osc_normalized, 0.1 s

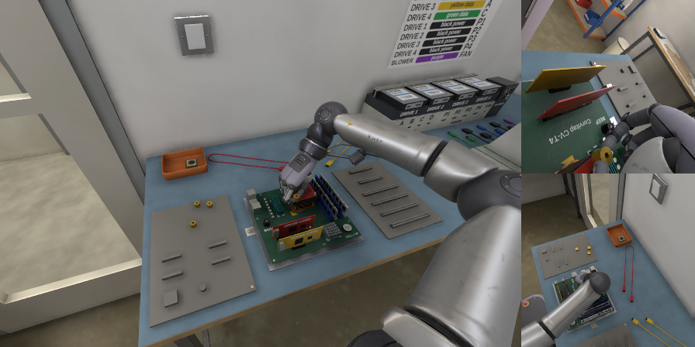R 406 -300 57, -1 -1 -100, -13 99 -1, 4, tips 14 27 90, 17 49 91, 6 38 52, -9 36 47. Base. Head -30 42. Camera 124 -43 476, 64 -37 -67, -50 -87 0

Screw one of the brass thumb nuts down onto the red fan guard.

[0.000, 0.000, 0.000, 0.003, 0.010, -0.114, 1.00, 0.000, 0.000, 0.000, 0.000, 0.000, 0.000, 0.000, 0.000, 0.000, 0.000, 0.000, 0.000, 0.000, 0.000, 0.000, 0.000, 0.000]
